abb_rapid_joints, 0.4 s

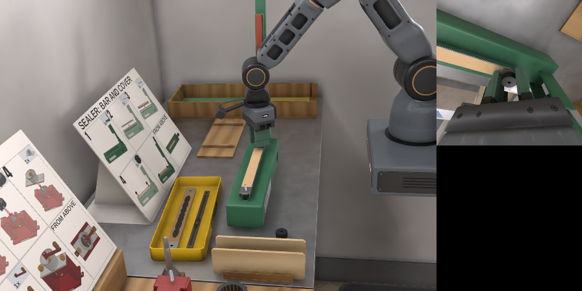R joints -10 26 113 0 41 -21, 469 74 950, -1 0 -100, 52 -86 -1, 25. Torso joints 542. Base. Camera 271 1387 1559, 21 -88 -42, -98 -20 -8
MoveAbsJ [-10.2,26.3,113.2,0.1,41.2,-21.1], vmax, fine, tool0;
g_MoveTo 24.8;
Set_torso [541.8];
Set_base [0.0,0.0,0.0];

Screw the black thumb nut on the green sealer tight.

MoveAbsJ [-10.3,26.0,113.4,0.0,40.9,19.2], vmax, fine, tool0;
g_MoveTo 0.0;
